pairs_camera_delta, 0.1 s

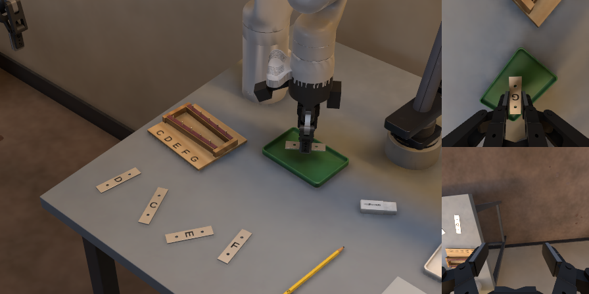R -390 -205 1323, 1 76 66, -68 -47 56, 85. L 156 -18 1344, 2 76 65, 13 -65 75, 19. Camera 925, -1 -76 -66

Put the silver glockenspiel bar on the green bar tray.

L: position x=+0 y=+9 z=+11 rotation rx=-0.1 ry=+0.1 rz=-0.1 grip=-19
